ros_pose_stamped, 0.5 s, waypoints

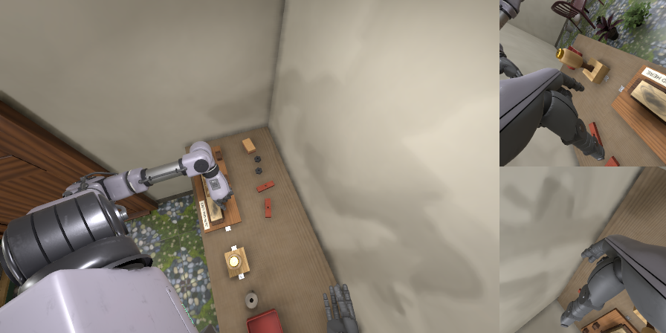R 357 -172 1130, 60 80 -8, 33 -34 -88, 96, tips 15 -12 123, 26 105 124, 5 106 125, -16 106 122, -40 102 103. L 287 310 1023, 33 -9 -94, 51 85 10, 71, tips 15 12 123, 26 -105 125, 5 -43 74, -11 -40 66, -27 -37 59. Base. Head 50 63. Camera 201 48 1780, 29 35 -89, 77 -64 0
right_pose: {position: {x: 0.3572, y: -0.1718, z: 1.1304}, orientation: {x: -0.734, y: 0.058, z: -0.364, w: 0.571}}
right_gripper: {position: 0.0960}
right_thumb: {thumb_x: 0.0150, thumb_y: -0.0121, thumb_z: 0.1231}
right_index: {index_x: 0.0259, index_y: 0.1054, index_z: 0.1244}
right_middle: {middle_x: 0.0050, middle_y: 0.1063, middle_z: 0.1253}
right_ring: {ring_x: -0.0161, ring_y: 0.1062, ring_z: 0.1217}
right_little: {little_x: -0.0397, little_y: 0.1020, little_z: 0.1032}
left_pose: {position: {x: 0.2875, y: 0.3101, z: 1.0230}, orientation: {x: 0.271, y: 0.947, z: 0.001, w: 0.175}}
left_gripper: {position: 0.0710}
left_thumb: {thumb_x: 0.0149, thumb_y: 0.0119, thumb_z: 0.1231}
left_index: {index_x: 0.0259, index_y: -0.1048, index_z: 0.1247}
left_middle: {middle_x: 0.0050, middle_y: -0.0434, middle_z: 0.0742}
left_ring: {ring_x: -0.0113, ring_y: -0.0405, ring_z: 0.0657}
left_little: {little_x: -0.0270, little_y: -0.0374, little_z: 0.0591}
base: {forward: 0.0000, left: 0.0000, turn_left: 0.000}
head: {pan: 0.872, tilt: 1.100}

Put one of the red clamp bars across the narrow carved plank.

right_pose: {position: {x: 0.3561, y: -0.1708, z: 1.1300}, orientation: {x: -0.734, y: 0.059, z: -0.363, w: 0.571}}
right_thumb: {thumb_x: 0.0150, thumb_y: -0.0120, thumb_z: 0.1231}
left_pose: {position: {x: 0.2866, y: 0.3110, z: 1.0228}, orientation: {x: 0.271, y: 0.947, z: 0.002, w: 0.174}}
left_thumb: {thumb_x: 0.0149, thumb_y: 0.0122, thumb_z: 0.1235}
left_index: {index_x: 0.0261, index_y: -0.1050, index_z: 0.1247}
left_middle: {middle_x: 0.0050, middle_y: -0.0431, middle_z: 0.0745}
left_ring: {ring_x: -0.0116, ring_y: -0.0408, ring_z: 0.0655}
left_little: {little_x: -0.0274, little_y: -0.0378, little_z: 0.0588}
base: {forward: 0.0092, left: -0.0083, turn_left: 0.038}
